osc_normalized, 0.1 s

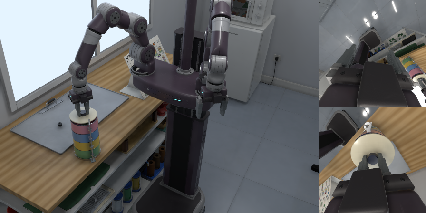R 412 -291 248, 0 1 -100, 88 -47 0, 31. L 270 283 387, 1 0 -100, 71 -71 0, 94. Base. Camera 1352 652 1174, -72 -41 -56, -51 86 4

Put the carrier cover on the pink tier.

[0.000, 0.001, -0.024, 0.000, 0.000, 0.000, 0.99, -0.002, 0.001, 0.000, 0.000, 0.000, 0.000, -1.00, 0.000, 0.000, 0.000]
